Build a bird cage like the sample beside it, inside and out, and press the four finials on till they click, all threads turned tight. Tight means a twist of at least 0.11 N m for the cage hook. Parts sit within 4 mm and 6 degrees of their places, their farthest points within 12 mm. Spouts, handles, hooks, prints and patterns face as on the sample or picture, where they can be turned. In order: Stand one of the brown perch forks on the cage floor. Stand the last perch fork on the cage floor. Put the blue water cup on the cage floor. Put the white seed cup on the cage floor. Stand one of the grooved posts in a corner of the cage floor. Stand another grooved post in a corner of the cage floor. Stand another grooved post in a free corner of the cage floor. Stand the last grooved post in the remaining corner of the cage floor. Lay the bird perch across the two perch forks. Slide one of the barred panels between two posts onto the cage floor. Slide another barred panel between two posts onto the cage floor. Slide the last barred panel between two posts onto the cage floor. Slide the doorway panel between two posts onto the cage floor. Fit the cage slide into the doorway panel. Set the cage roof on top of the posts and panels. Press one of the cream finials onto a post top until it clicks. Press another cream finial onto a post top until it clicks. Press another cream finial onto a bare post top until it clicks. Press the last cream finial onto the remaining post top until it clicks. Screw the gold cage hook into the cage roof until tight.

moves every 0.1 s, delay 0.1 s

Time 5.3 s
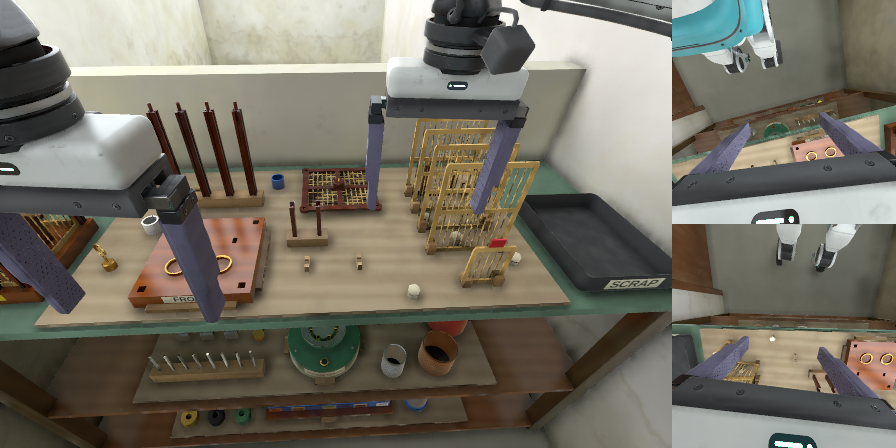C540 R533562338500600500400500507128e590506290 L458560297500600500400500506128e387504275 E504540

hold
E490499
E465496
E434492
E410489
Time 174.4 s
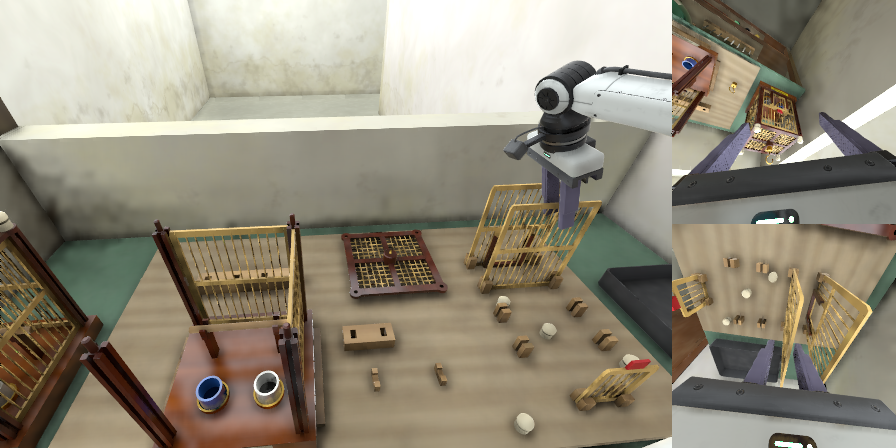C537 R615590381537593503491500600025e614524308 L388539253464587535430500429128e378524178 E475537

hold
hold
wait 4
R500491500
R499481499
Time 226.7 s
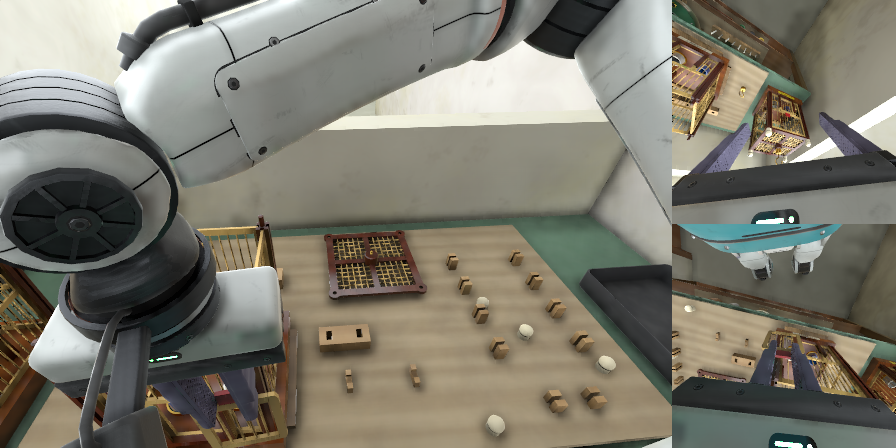C537 R476578286500600509401501484027e543494315 L388539253464587535430500429128e379524178 E475537

R451489506500506501500
R462492511
R474496513500502501500
R487500516
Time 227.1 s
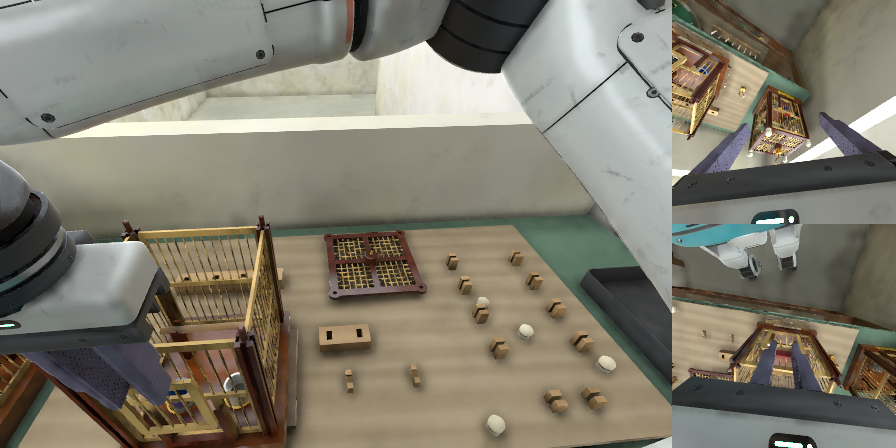C537 R457574289500600508400501491027e527495309 L388539253464587535430500429128e379524178 E475537

R496503516
R499502510501500501500
R500501504
hold
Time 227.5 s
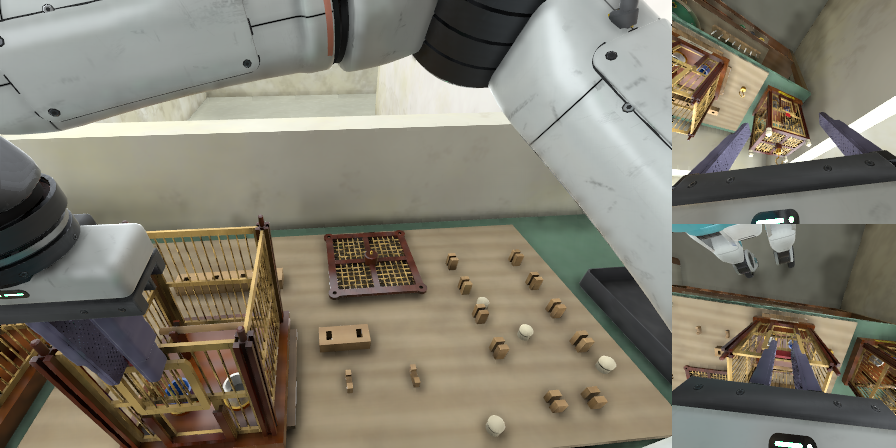C537 R454574294499600508400500492027e526497310 L388539253464587535430500429128e378524178 E475537

R500500500
hold
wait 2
R500504503
R500508505
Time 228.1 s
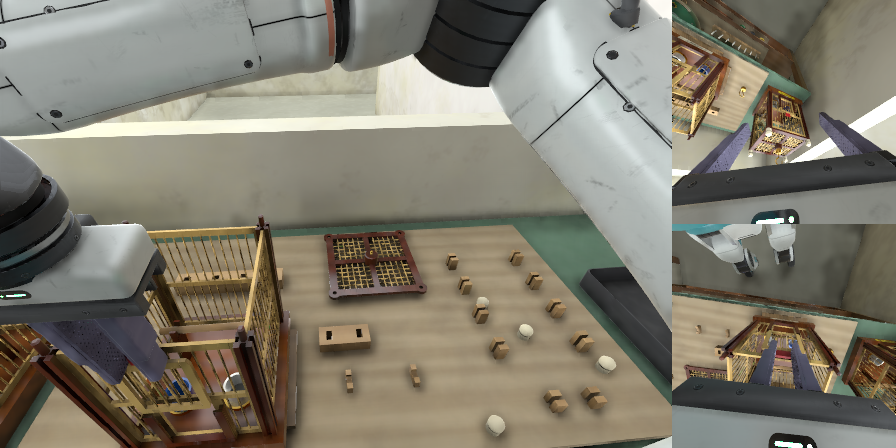C537 R454575294499600509400500492027e526497310 L388539253464587535430500429128e378524178 E475537

R500510505
R500510503
R500509501
R500507501
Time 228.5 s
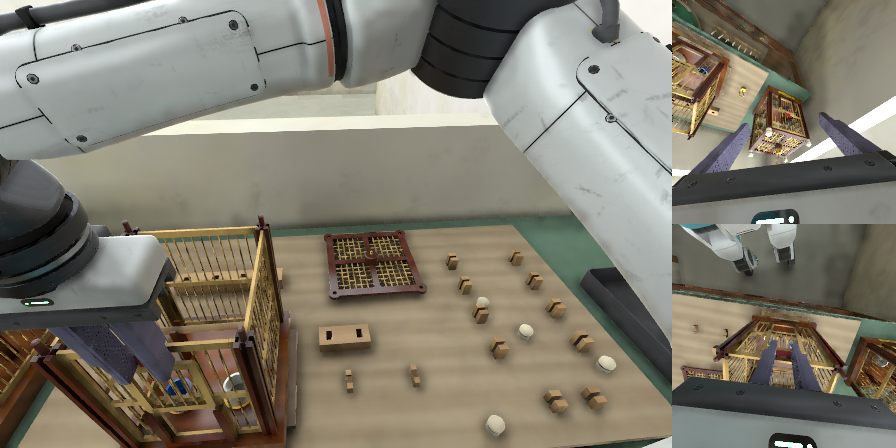C537 R454579296499600509400500492027e526499311 L388539253464587535430500429128e378524178 E475537

R500504500
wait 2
R500500500
R500501500
R500507500
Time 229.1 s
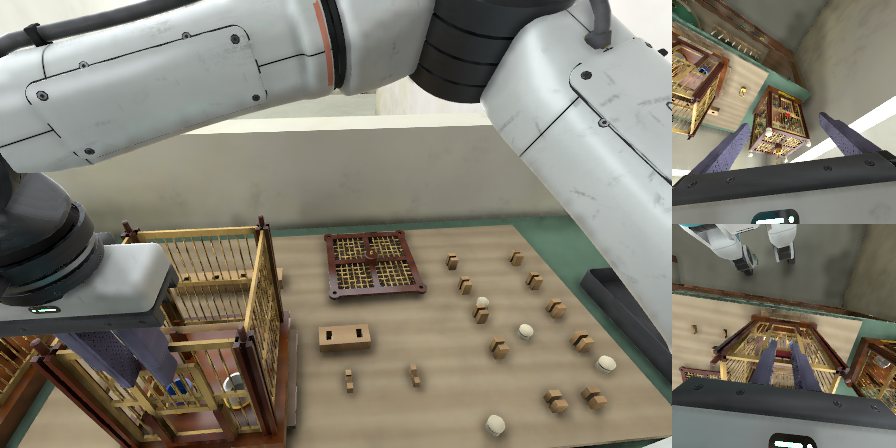C537 R454580296499600509400500492027e526500311 L388539253464587535430500429128e378524178 E475537

R500515500
R500521500e497506502
R500524500e496507502
R500525500e496510503
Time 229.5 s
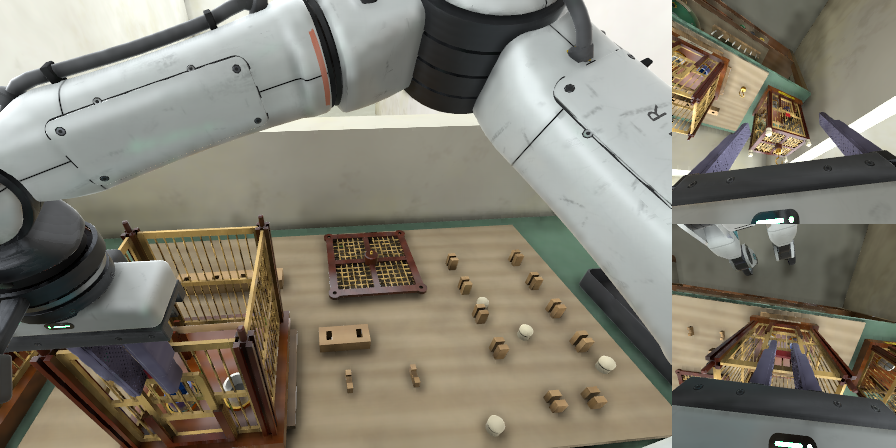C537 R454586296499600509400500492027e524502312 L388539253464587535430500429128e378524178 E475537

R500524499e496510503
R500520499e496508502
R500515500e497508502
R500512500e498506501
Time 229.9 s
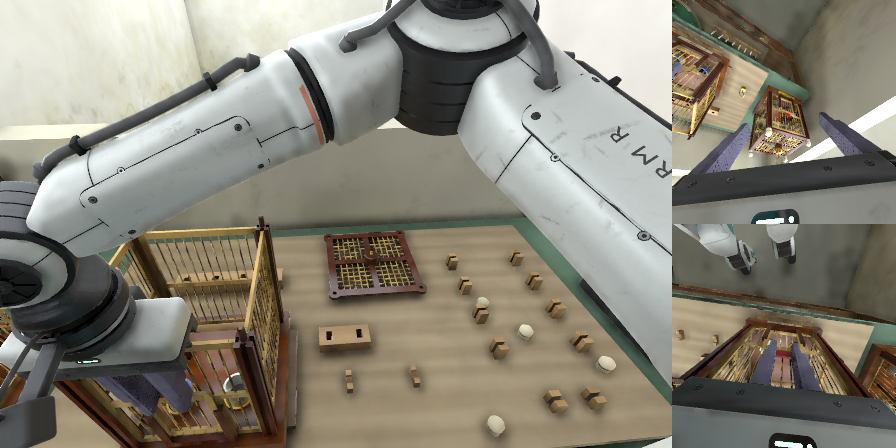C537 R454597296499600509400500492027e522507313 L388539253464587535430500429128e378524178 E475537

R500510500e499504501
R500505500e499501500
hold
R500501500
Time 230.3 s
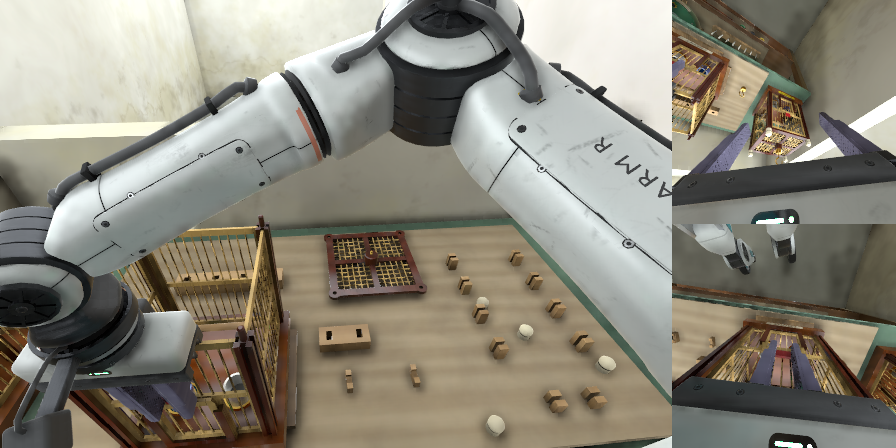C537 R454601296499600509400500492027e521508313 L388539253464587535430500429128e378524178 E475537

hold
R500501500499499500513
hold
hold
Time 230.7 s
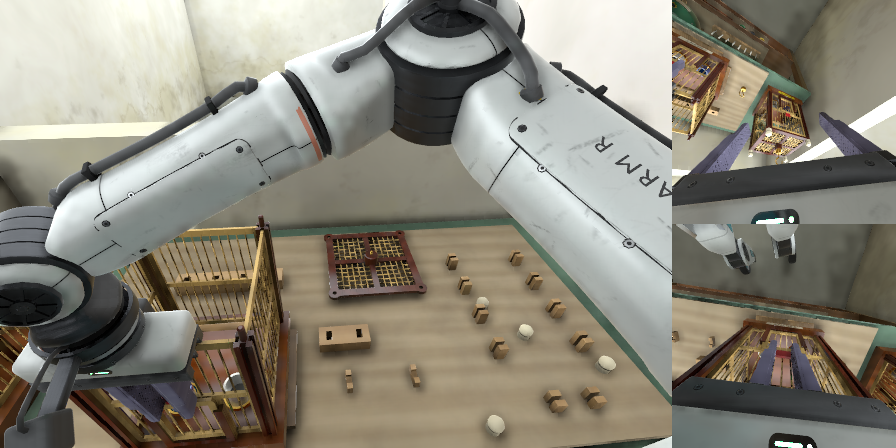C537 R454601296499600508400500491027e522508313 L388539253464587535430500429128e378524178 E475537

hold
hold
hold
hold
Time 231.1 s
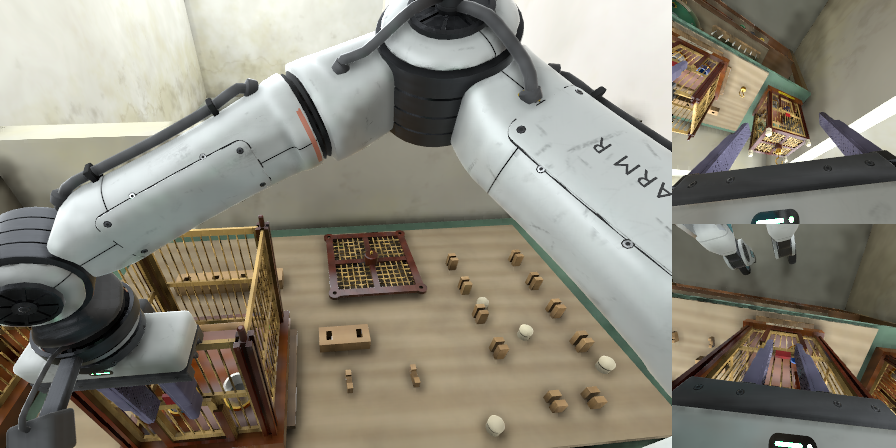C537 R454601296499600508400500491040e522509313 L388539253464587535430500429128e378524178 E475537

hold
R501494495
R501487489501501500500
R501482486
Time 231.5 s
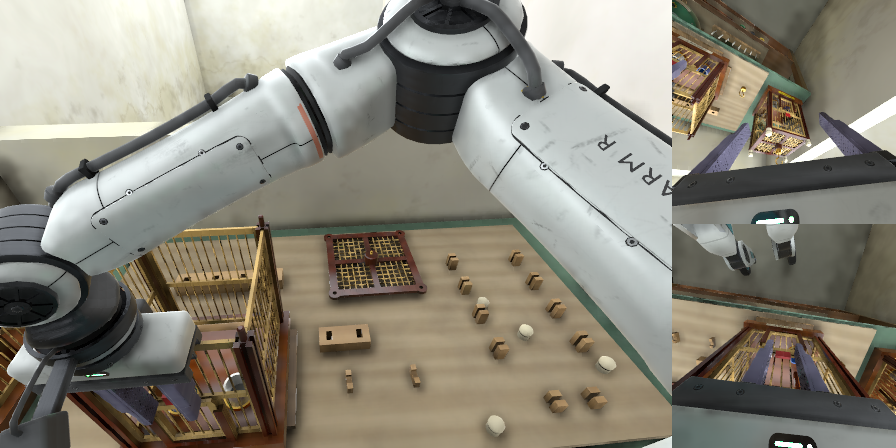C537 R454599294499600508400500491040e522508313 L388539253464587535430500429128e378524178 E475537

R501477486
R501468492
R500458498e508481494
R500452500e510479493
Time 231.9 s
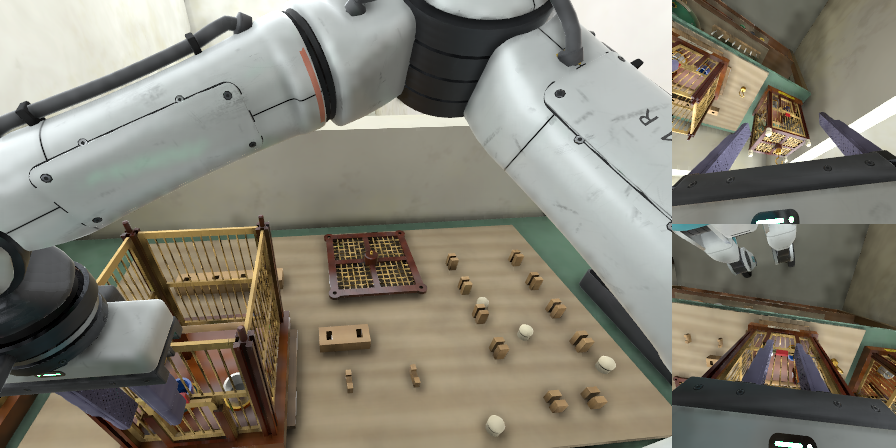C537 R455587290499600509400500492040e523502311 L388539253464587535430500429128e379524178 E475537

R502449501e511480493
R508451507e516482496
R516457514
R527470523
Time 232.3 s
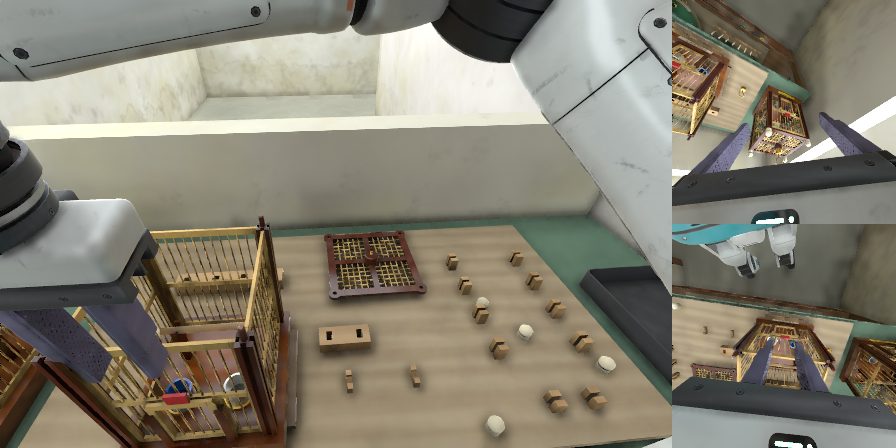C537 R457565292499600509400500492040e528493308 L388540253464587535430500429128e379524178 E475537

R535484531
R538497535e542502515
R538507536
R536512537
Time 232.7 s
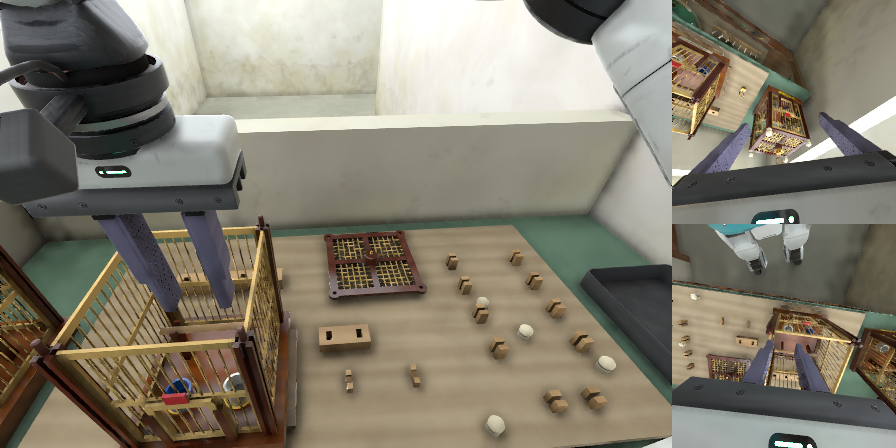C537 R472559306499600509400499491040e545491314 L388539253464587535430500429128e378524178 E475537

R533514538
R530517540
R527519541501500499516e528514508
R524520542e524513506
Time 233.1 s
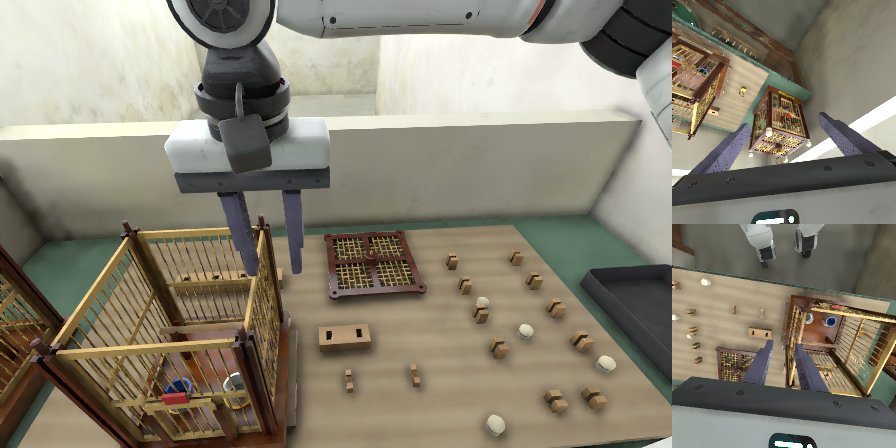C537 R487566323499600509400500491040e561498320 L388539253464587535430500429128e378524178 E475537

R522521542e520515506
R521523543
R520524543
R519525543
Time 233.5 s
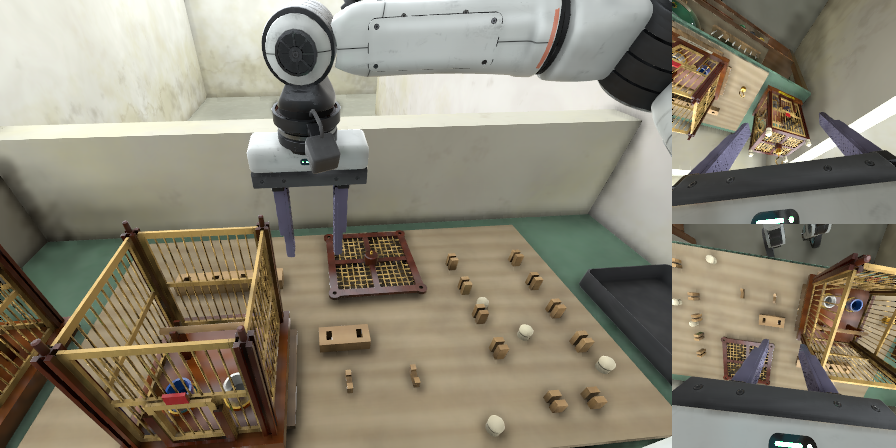C537 R497576342499600509400500491056e570505323 L388539253464587535430500429128e378524178 E475537

R519525542
R519526542
R519527541e506514503
R520528540502500501500
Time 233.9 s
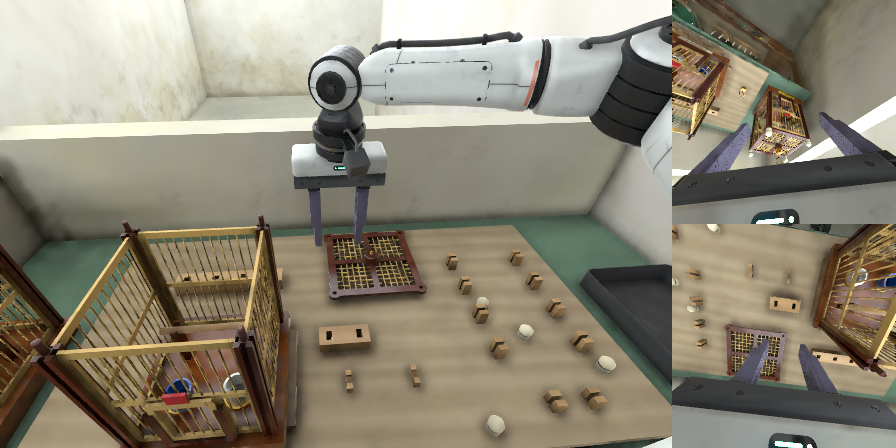C537 R505588361500600509400500491056e574514326 L388539253464587535430500429128e378524178 E475537

R520529539
R520530538
R520531538
R520532537
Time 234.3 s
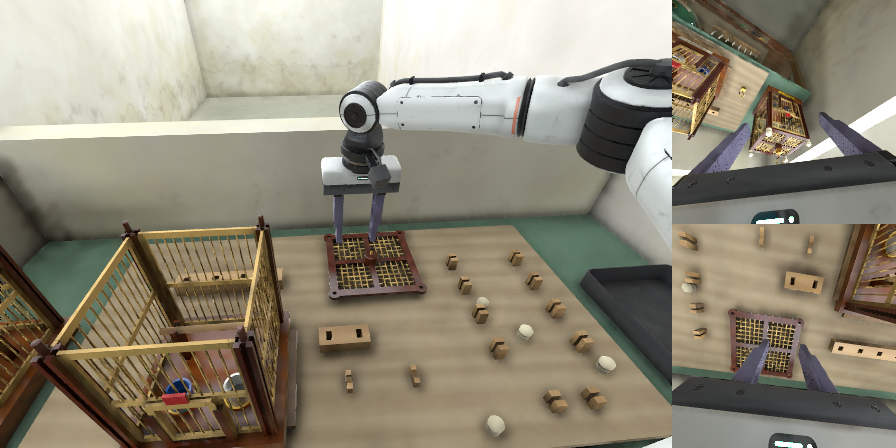C537 R514601379499600510400499491056e575522327 L388539253464587535430500429128e378524178 E475537

R520531536
R518528533
R515525528e485515503
R510518521
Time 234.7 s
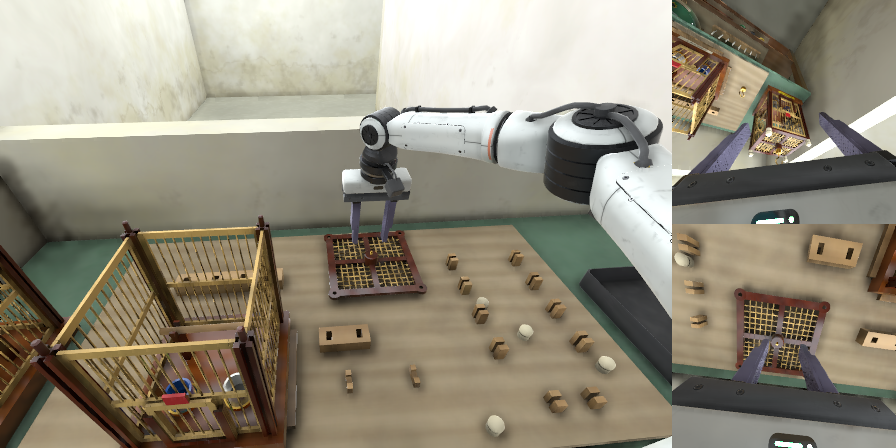C537 R523615394499600510400499491056e571532329 L388539253464587535430500429128e378524178 E475537

R506511513
R503505506
hold
hold
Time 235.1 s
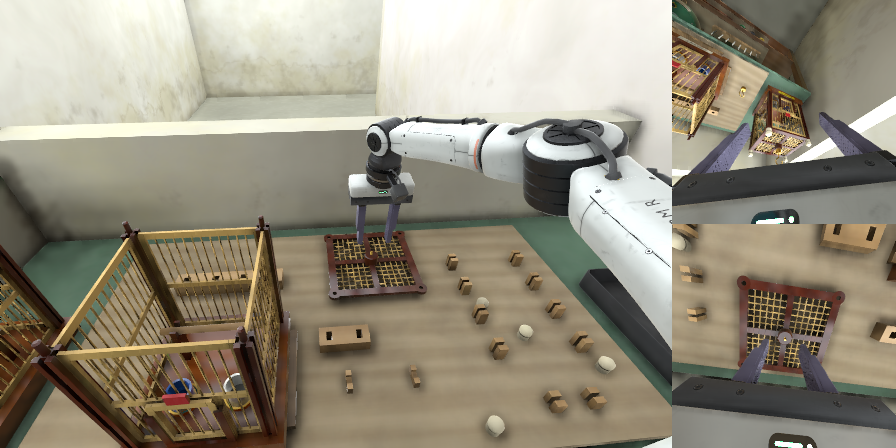C537 R526619399499599510400499491056e566536330 L388540253464587535430500429128e378525178 E475537

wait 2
R500507501
R499514501500500499500
R498521501
R498524501
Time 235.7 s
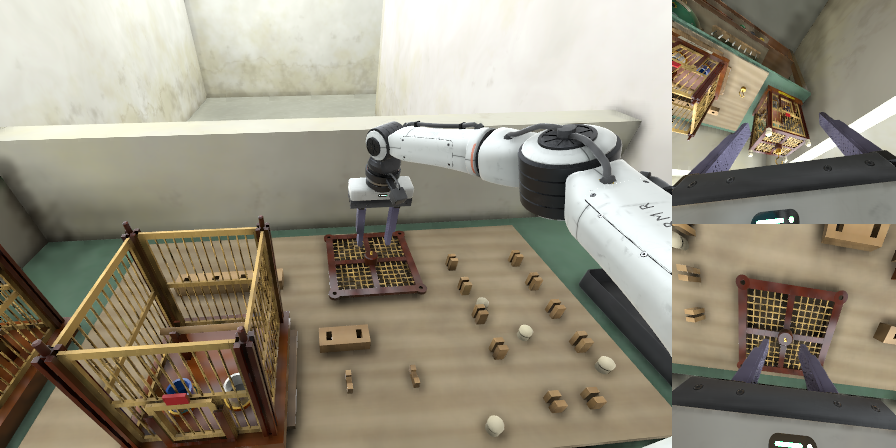C537 R526622399499599510400500491056e565538330 L388540253464587535430500429128e378525178 E475537

R500523501
R500518500
R500513500
R500509500
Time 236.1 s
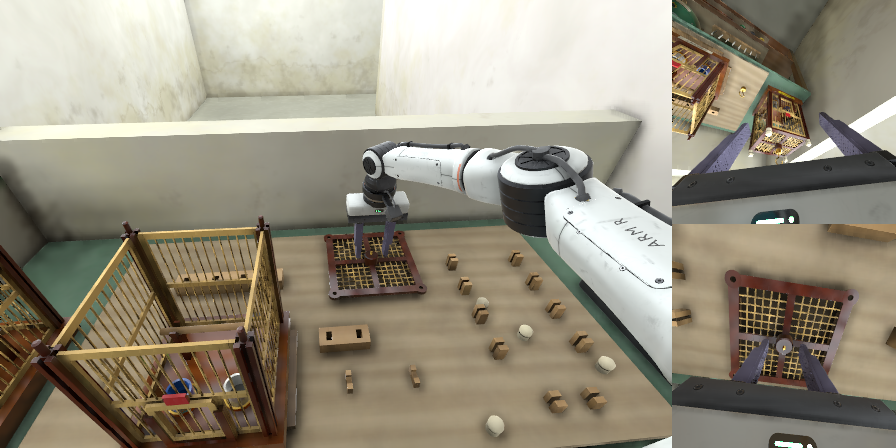C537 R525632399499599510400500491056e562544330 L388540253464587535430500429128e378524178 E475537

R500505500
hold
hold
R500500500500500500460
R500500501500500500460
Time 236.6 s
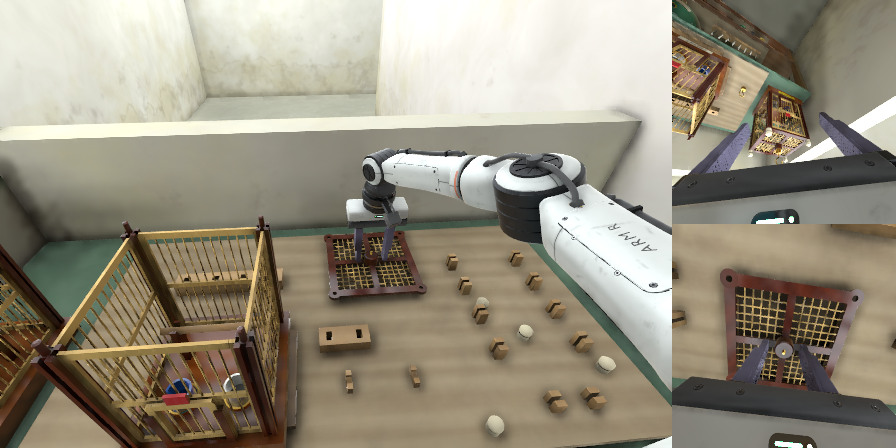C537 R525634399499599511400500491056e561545330 L388540253464587535430500429128e378524178 E475537

R500500500500500500460
hold
hold
R500500501500500500465
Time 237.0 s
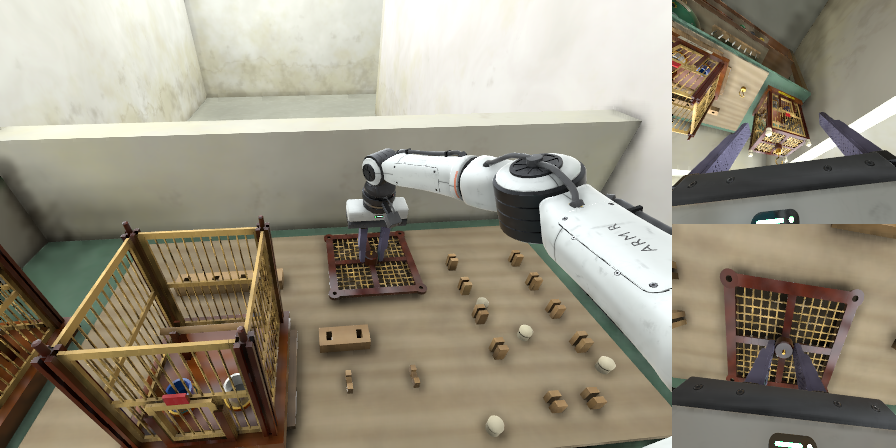C537 R525634399499599511400500491033e561545330 L388540253464587535430500429128e378524178 E475537

hold
hold
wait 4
R500490500
R500479500
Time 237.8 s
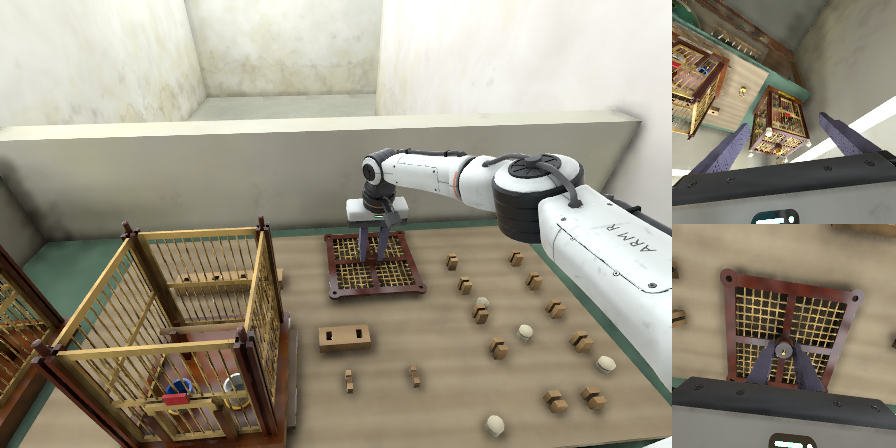C537 R525634400499599511400500491033e561546330 L388540253464587535430500429128e378524178 E475537

R500465500
R500455499e511474501
R500449499e507470500
R500447499e504472499
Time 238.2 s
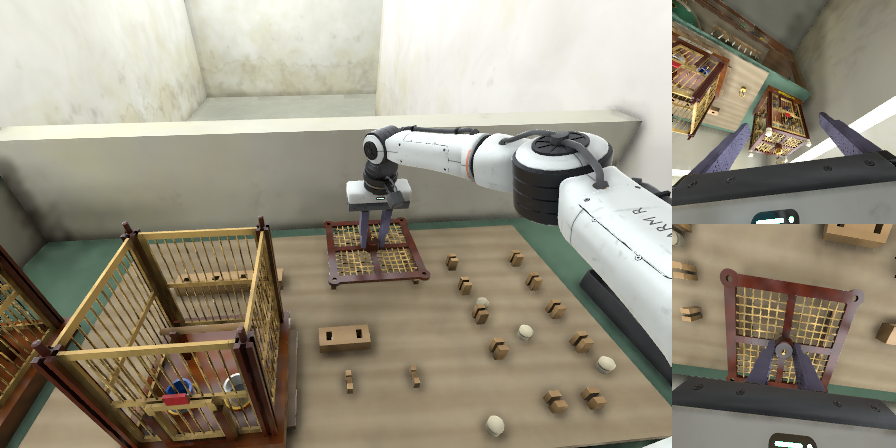C537 R525620399499599511400500491033e565538330 L388540253464587535430500429128e378525178 E475537

R498446497e504474497
R496446494e504474496
R494448488e505475496
R490451482e506475494
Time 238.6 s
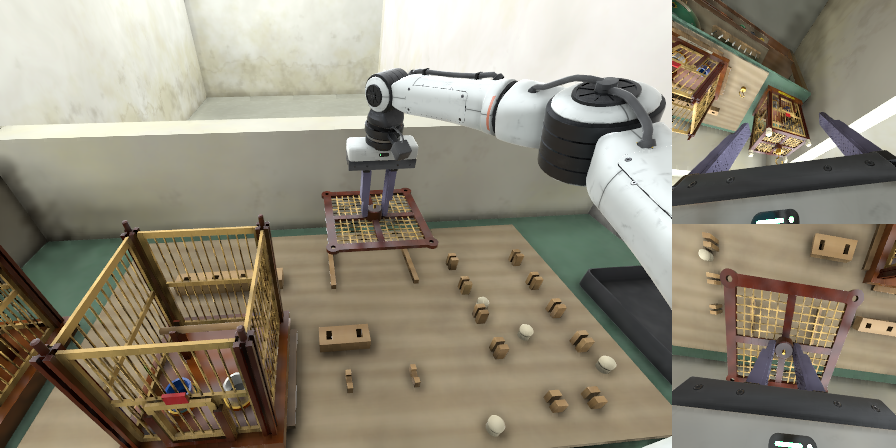C537 R524596398499599511400500491033e567525329 L388539253464587535430500429128e378524178 E475537

R487455476e507476493
R484457472e506477493
R481461468e504478493
R478465466e500480493
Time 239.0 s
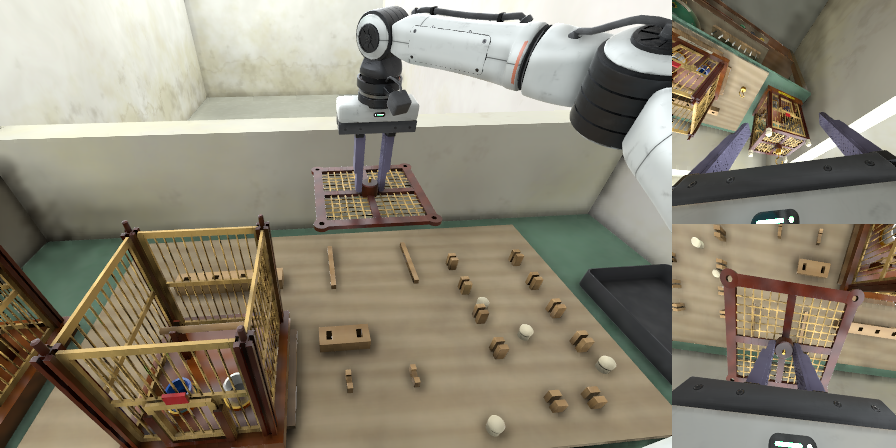C537 R520578390500599511400501491033e571514326 L388539253464587535430500429128e378524178 E475537

R474468465e495482493
R470471465e490483494
R466477465e485485495
R462482466e480488496
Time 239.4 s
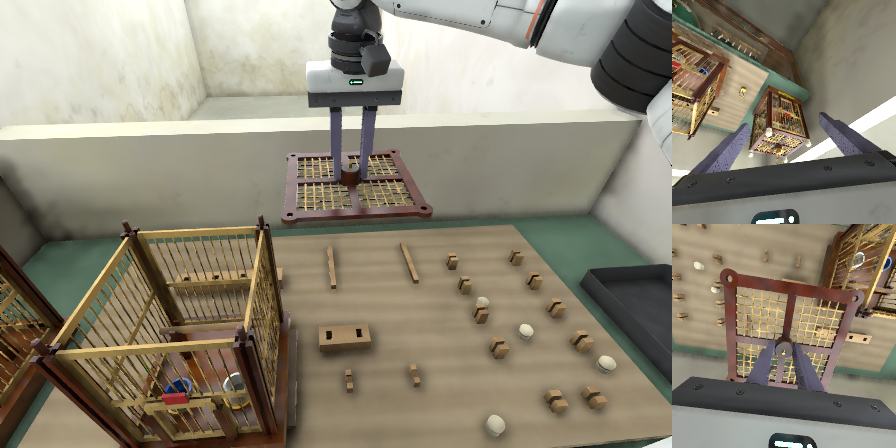C537 R508561372500599511400501491033e569505323 L388539253464587535430500429128e378524178 E475537

R459486468e474489496
R457491469e471490495
R456495469e469492494
R456497468e468494493
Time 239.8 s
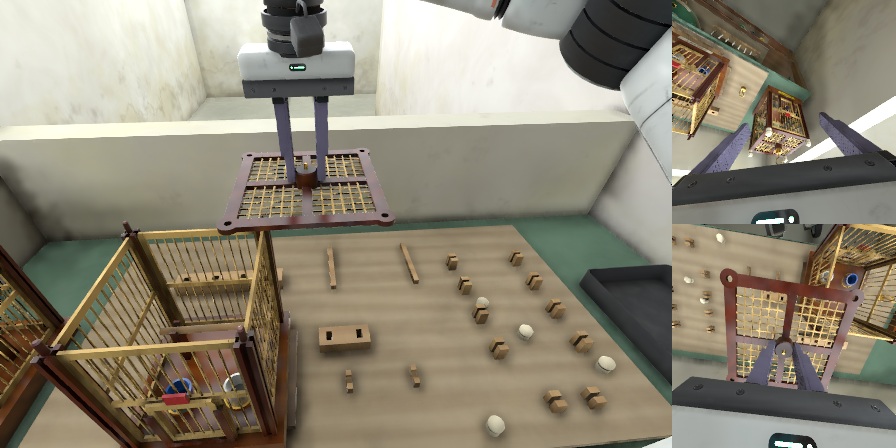C537 R490555358500599511400501491033e558500321 L388539253464587535430500429128e378524178 E475537

R457500468e468496492
R458502467e467498491
R459505465e468499491
R461508465e469500490
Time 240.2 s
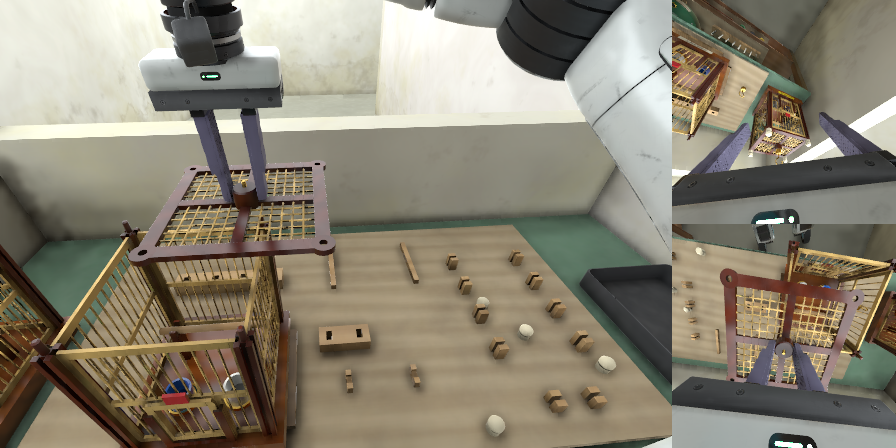C537 R470554343500599511400501491033e543498317 L388539253464587535430500429128e378524178 E475537

R465510468e471502489
R470510471e475503489
R478507479
R487504487
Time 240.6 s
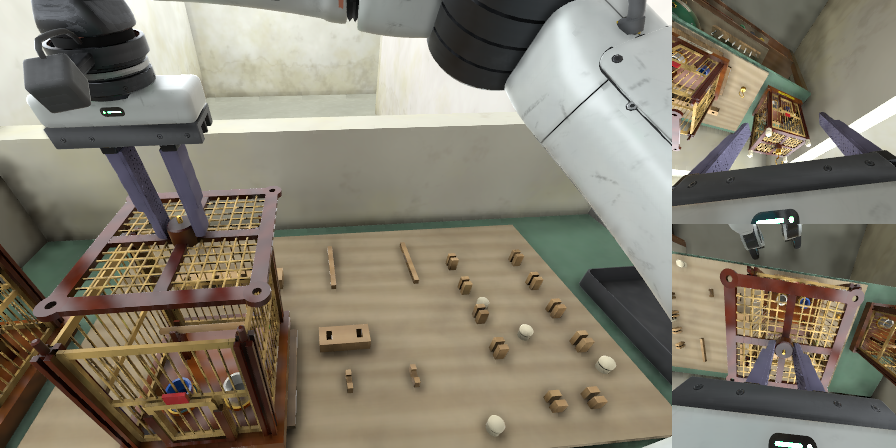C537 R455558328500599511400501491033e529498312 L388539253464587535430500429128e379524178 E475537

R494502494
hold
hold
hold
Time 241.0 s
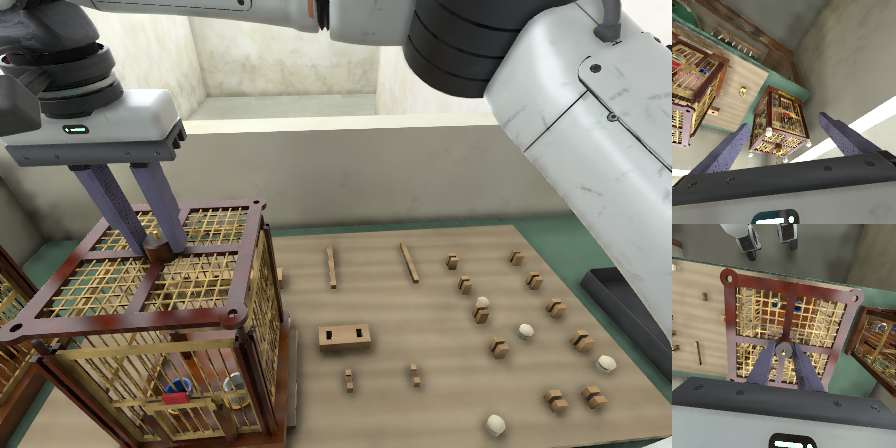C537 R451560325500599510400500491033e526499311 L388539253464587535430500429128e378524178 E475537

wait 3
R500501500
R500503500
R501504501
R501505501
R501505500
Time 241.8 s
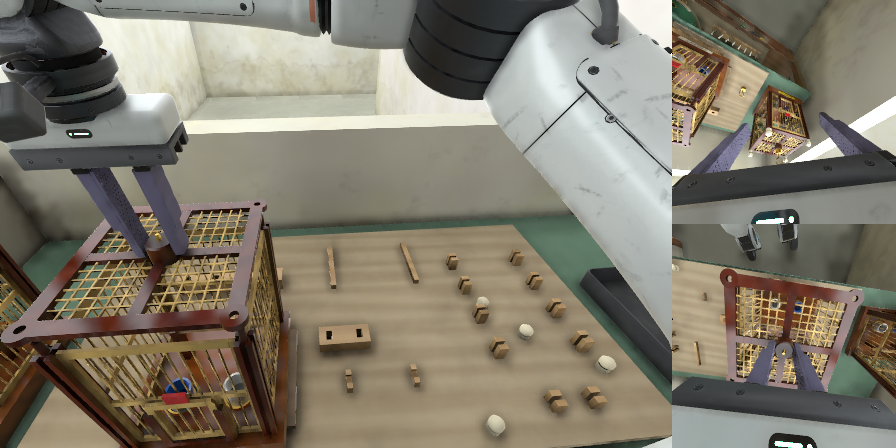C537 R451561325500599511400500491033e526500311 L388539253464587535430500429128e379524178 E475537

R500505499
R500505500
R501505500
R501505500
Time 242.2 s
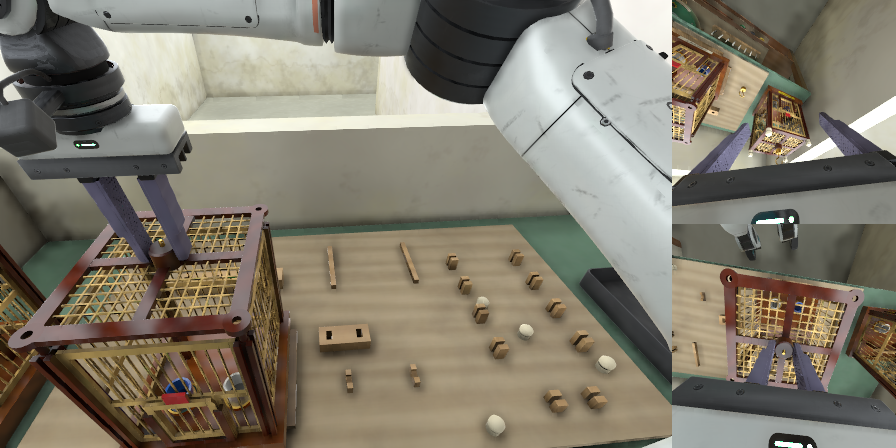C537 R451563325500599511400500491033e527501312 L388539253464587535430500429128e378524178 E475537

R501505500
R500505500
R500505500
R500505500
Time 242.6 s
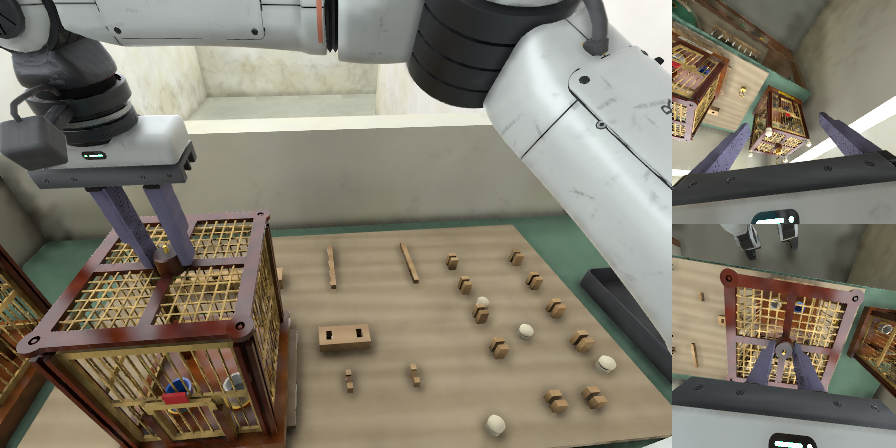C537 R452566325499599510400500491033e527502313 L388539253464587535430500429128e378524178 E475537

R500505500
R500504500
R500504500
R500503500
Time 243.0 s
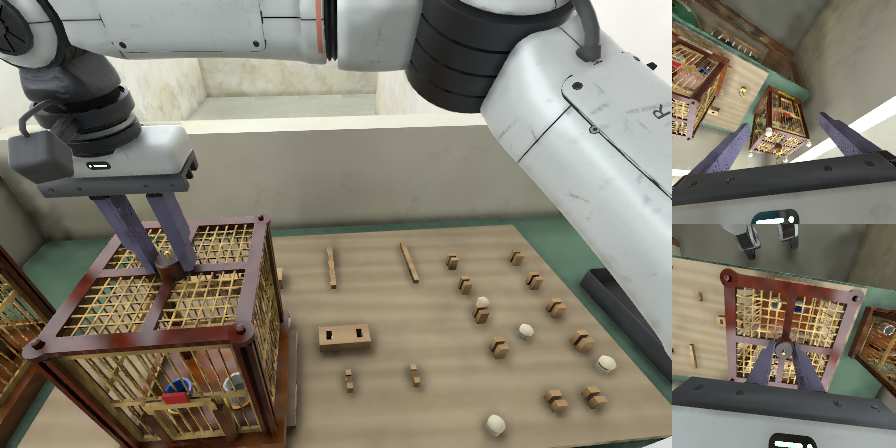C537 R452568325500599511400500491033e527502314 L388539253464587535430500429128e378524178 E475537

hold
hold
R500501499500500500517
hold
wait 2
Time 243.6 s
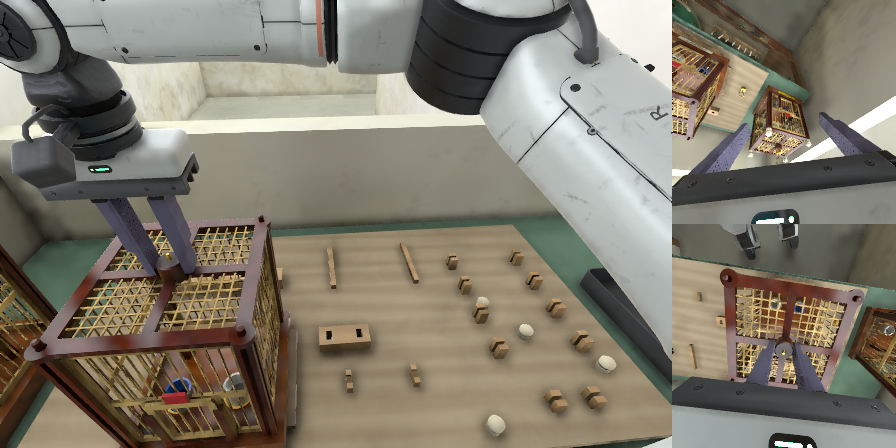C537 R452569325500599511400500491039e527503314 L388539253464587535430500429128e378524178 E475537

hold
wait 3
R501492500
R502482501500502500500
R505475501501506499500e501486492
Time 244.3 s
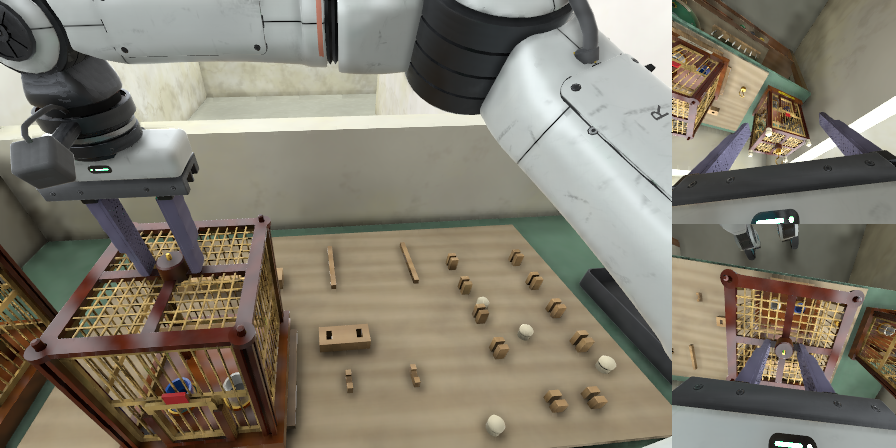C537 R452568325499599511400500491050e527502314 L388539253464587535430500429128e379524178 E475537

R511473501502510499500e504483492
R526477503502513498500e517484498
R539485505501516497500e529485503
R547496507501517497500
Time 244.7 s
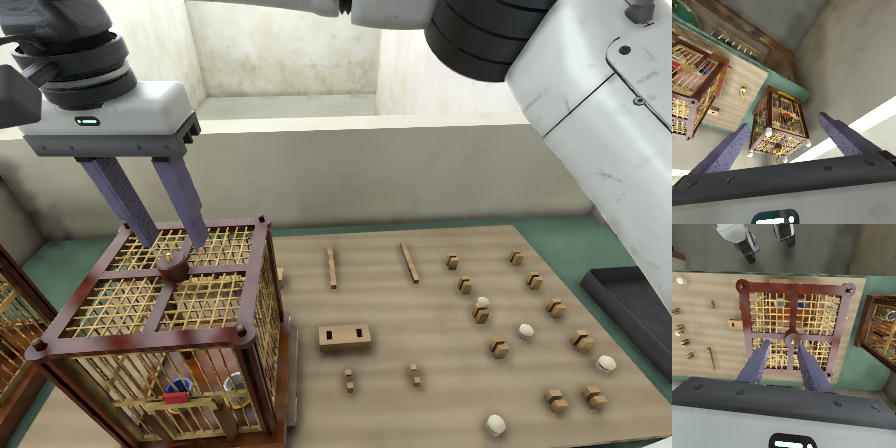C537 R458557326503599513400502505050e531496312 L388539253464587535430500429128e379524178 E475537

R549505507502517497500
R549511506502517497500
R548515507501517497500e537498506
R547517507501517497500e535499504
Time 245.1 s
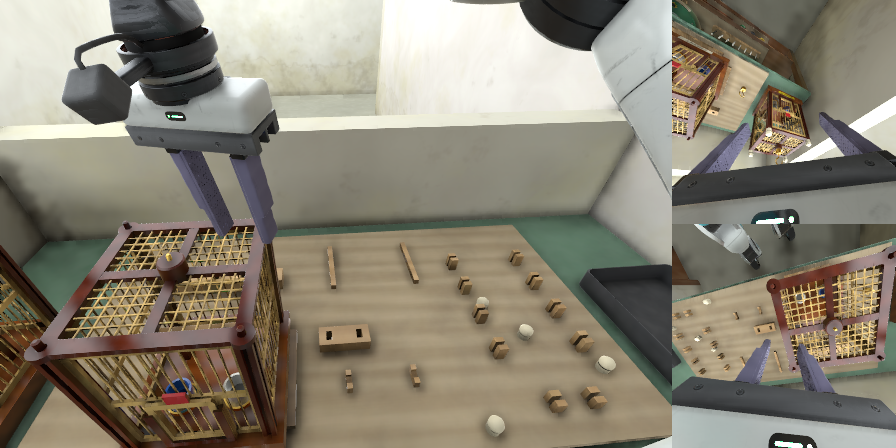C537 R479558329510599514405505532050e548493315 L388539253464587535430500429128e378524178 E475537

R547519507501518497500e534502504
R546521507501518497500e532505503
R545521507502517497500
R544522507502517497500
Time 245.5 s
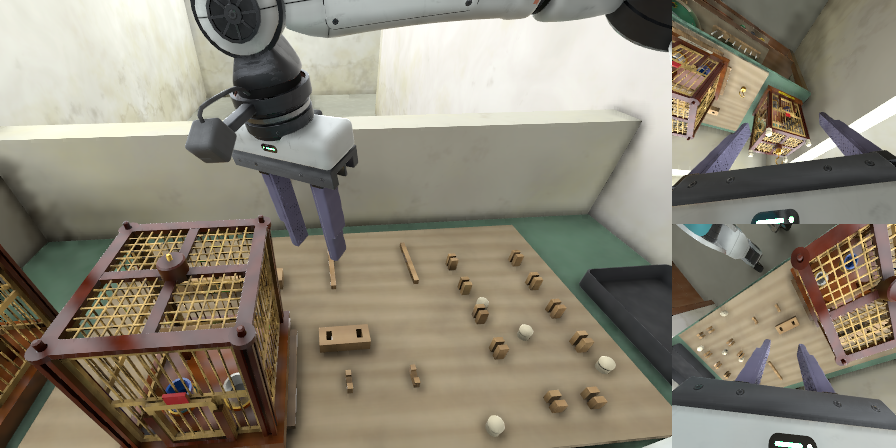C537 R498566332516598512416507553050e563494317 L388539253464587535430500429128e378525178 E475537

R544523508501517497494
R543525508501517497500
R543526507502517497500e526509499
R543526507502517497500
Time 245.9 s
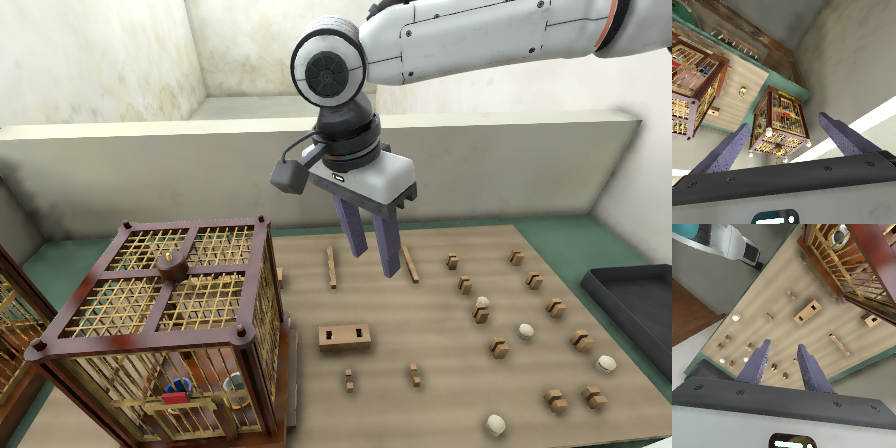C537 R520577335524597509436509576050e577498318 L388539253464587535430500429128e378524178 E475537

R542525508502517497500e527519501
R542526508502517497500e529525501
R542526508502517497500e530527499
R542525507502517497500e529528497
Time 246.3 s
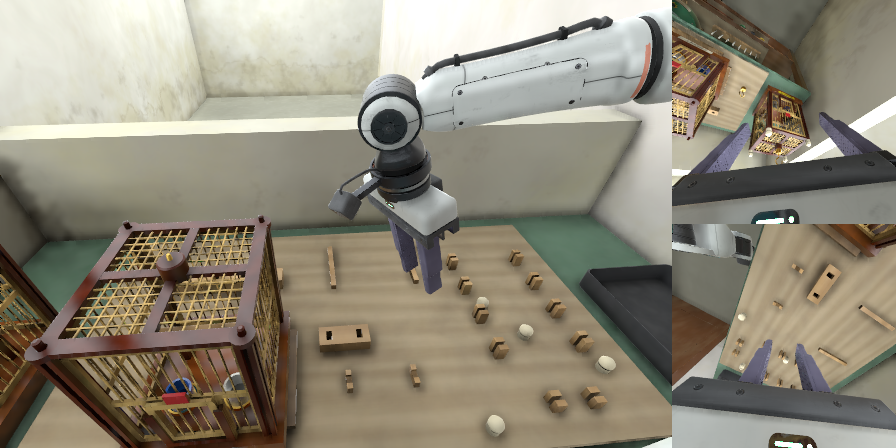C537 R539589339529595505459508591044e590506318 L388539253464587535430500429128e378524178 E475537

R542525506502517497500e528525494
R542525507502517497500e527526492
R543525507502517497500e526525490
R543524506502517497500e525525488
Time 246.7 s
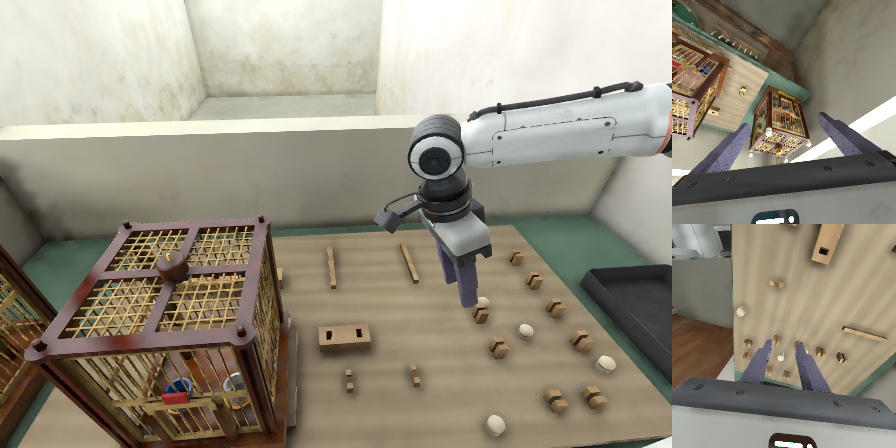C537 R558600342534594499485507599044e603518315 L388539253464587535430500429128e378524178 E475537

R543524506502517497500
R543524506502517497500
R542523506502517497500e516519488
R541523506502516498500e515518488
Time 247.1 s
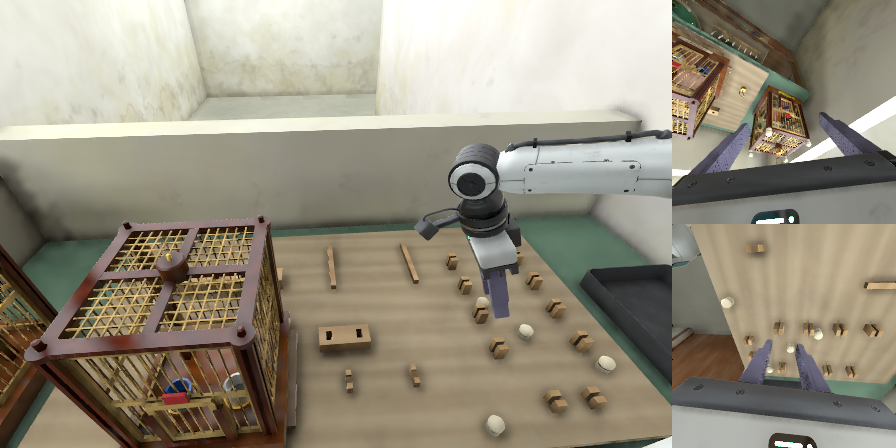C537 R578612345536593491512505599044e612528310 L388539253464587535430500429128e378524178 E475537

R539521506502515498500e512513489
R532518505502513498500e508511493
R525514503502510498500e504506495
R518509502501507498500e503502497
